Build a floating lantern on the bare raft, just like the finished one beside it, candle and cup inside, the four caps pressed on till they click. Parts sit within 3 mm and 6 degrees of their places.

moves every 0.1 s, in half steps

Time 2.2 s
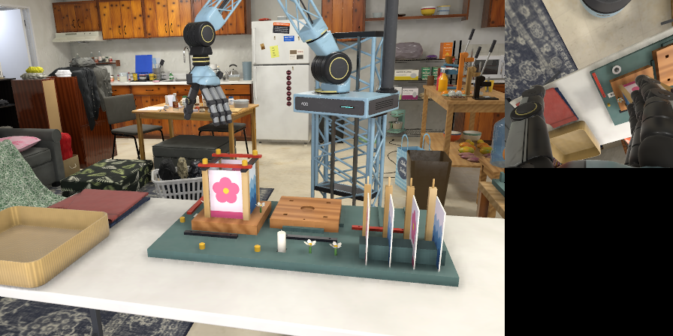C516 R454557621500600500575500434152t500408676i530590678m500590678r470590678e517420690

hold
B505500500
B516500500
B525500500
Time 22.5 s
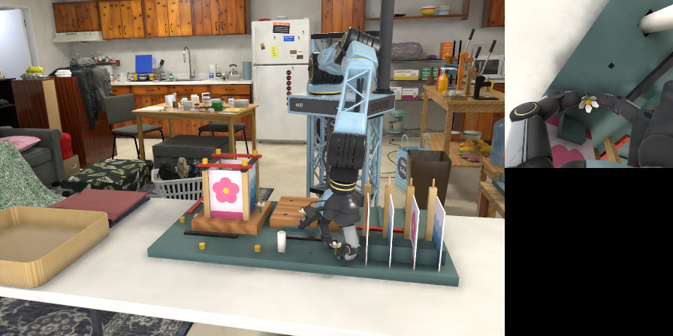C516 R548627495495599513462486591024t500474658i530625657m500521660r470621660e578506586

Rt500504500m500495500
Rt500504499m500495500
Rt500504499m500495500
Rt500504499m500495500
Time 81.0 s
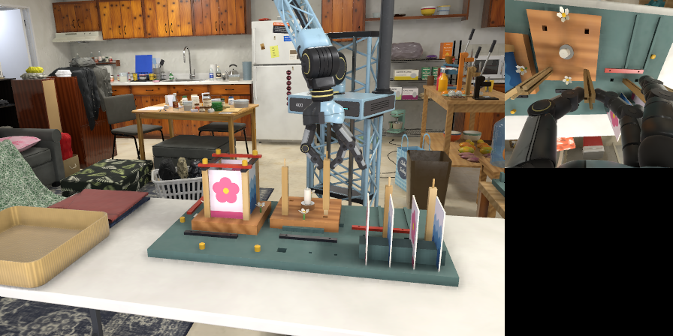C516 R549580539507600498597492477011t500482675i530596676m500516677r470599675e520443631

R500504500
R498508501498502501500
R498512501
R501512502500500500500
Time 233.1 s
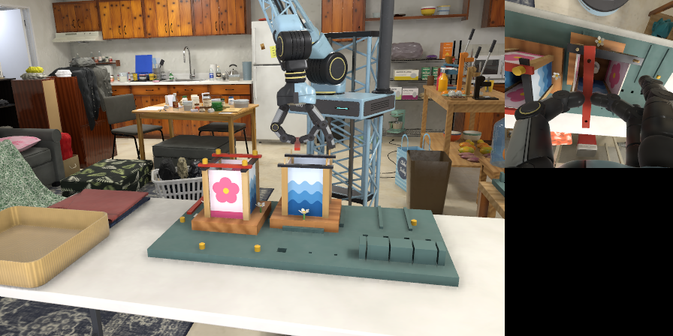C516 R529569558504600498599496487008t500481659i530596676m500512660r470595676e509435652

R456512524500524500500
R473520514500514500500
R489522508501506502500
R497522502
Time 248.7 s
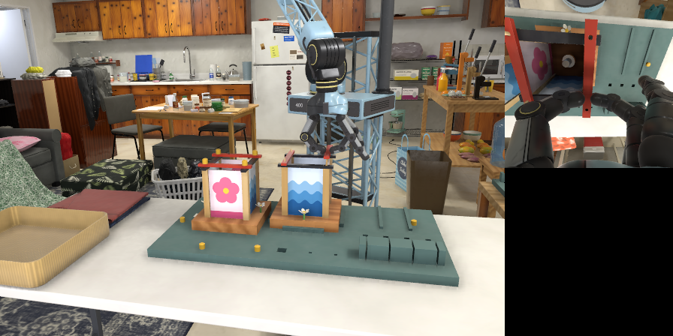C516 R552575546505600499597495477008t500481658i530594676m500513660r470602674e519439637

R497506500
R499512498503500500500
R501512502
R501510502
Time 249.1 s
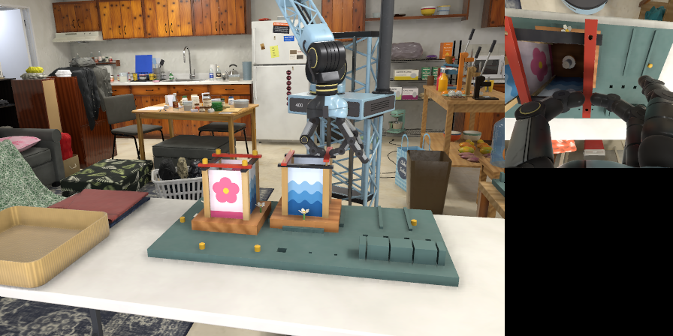C516 R551577546504600501597496477008t500481658i530594676m500513660r470602674e519440635

R498506501
R498504501
hold
hold
hold
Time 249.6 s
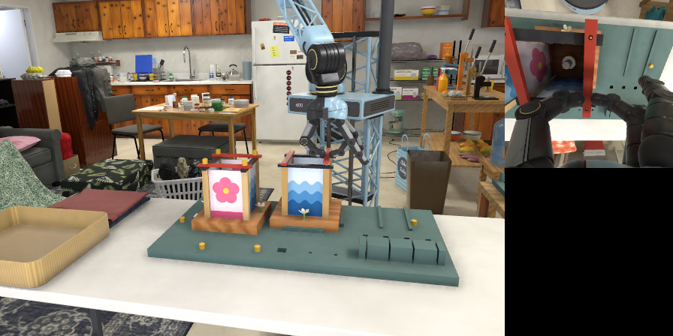C516 R551578546504600501597496477008t500481658i530594676m500513660r470602674e519441635

R500506500
R500512500
R500512500
R500508500t500505497m500492496r500505497
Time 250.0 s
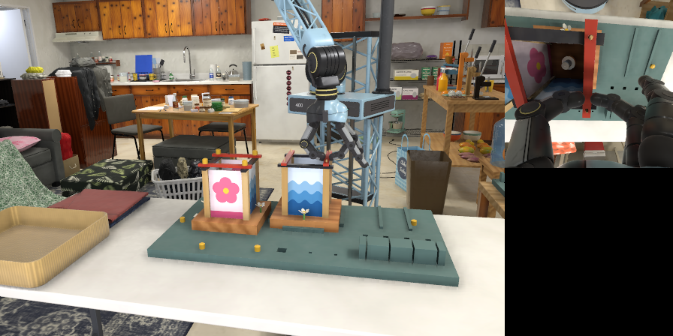C516 R551580546504600501597496477008t500481658i530594676m500513660r470602674e519442634

Rt500502499m500497499r500502499
Rt500499500m500501500r500501500
hold
Rt500498500
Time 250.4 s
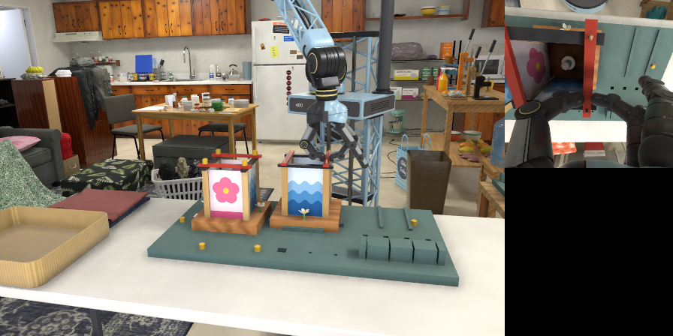C516 R551580546504600501597496477009t500481658i530594676m500513660r470602674e519442634

Rt500497500i500509496m500504500r500506496
Rt500495500i500516492m500507500r500514491
Rt500492500i500521488m500510500r500517488
Rt500495500i500519488r500515489
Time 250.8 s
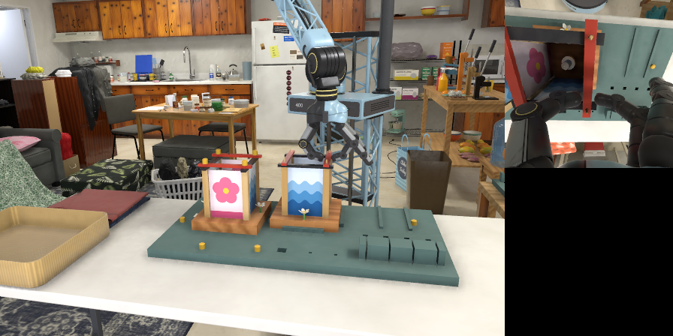C516 R551580546504600501597496477020t500476658i530609669m500519660r470614666e519442634

Ri500514489
Ri500509493r500505495
Rr500504496
Ri500503498r500505496
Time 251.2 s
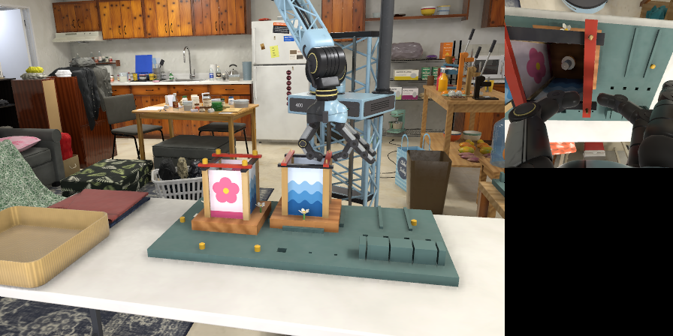C516 R551580546504600501597496477027t500473658i530624657m500524660r470620661e519442634

hold
hold
R496488498
R489476491500502500500
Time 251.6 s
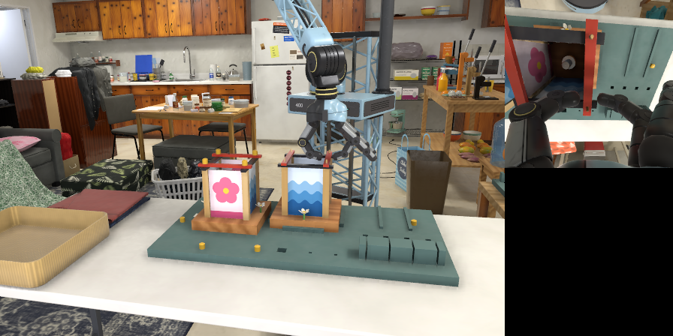C516 R551578546504600501597496477027t500473658i530624657m500524660r470625657e519441634

R474470477499504498500
R457472464499506498500
R441486452499506498500
R430502440500508500500
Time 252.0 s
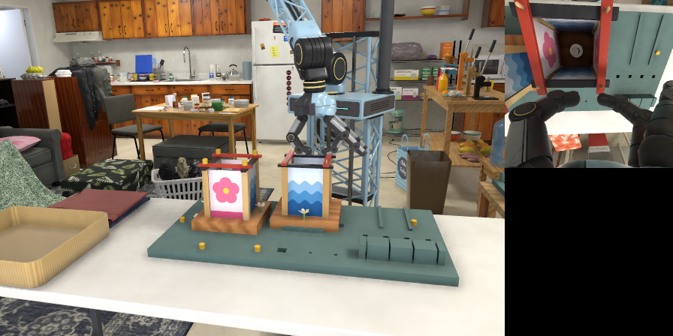C516 R540574537505600500596495473027t500473658i530624657m500524660r470625657e516443634

R423522435500510500500
R422536433497510500500e467564465
R420550434496508501500
R419562432496508501500
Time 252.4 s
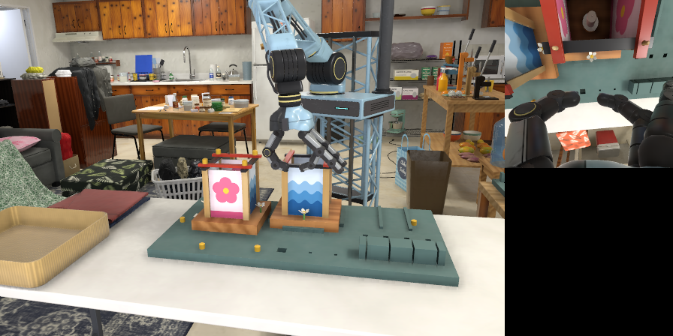C516 R522582523506600499594494466027t500473658i530624657m500524660r470625657e509457626

R424572432497510500500
R425578433497510500500
R427580439497508502500
R435580444497508502500
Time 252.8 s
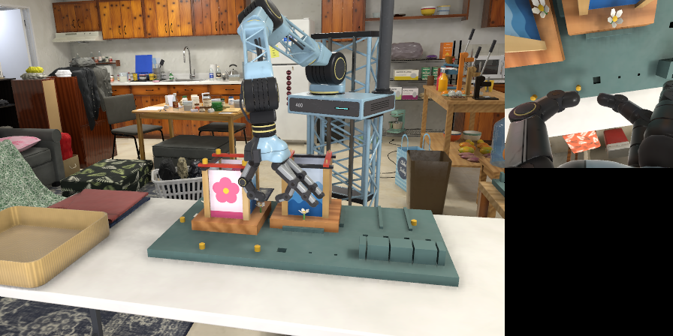C516 R508597510507600499592493460027t500473658i530624657m500524660r470625657e506478616

R450578455497506502500
R464572467496504501500
R479560481
R491550491
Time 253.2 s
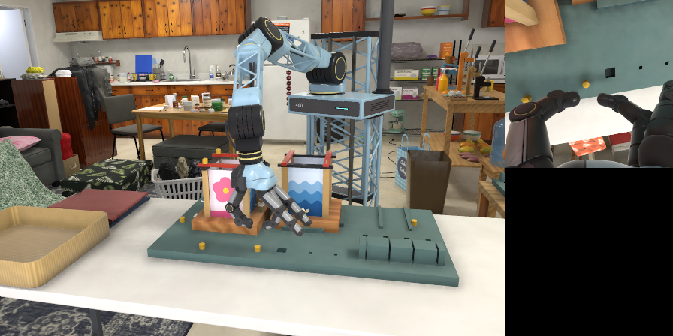C516 R499614503507600497590492457027t500473658i530624657m500524660r470625657e505495610

R498536497
R500520500
R500506500
hold
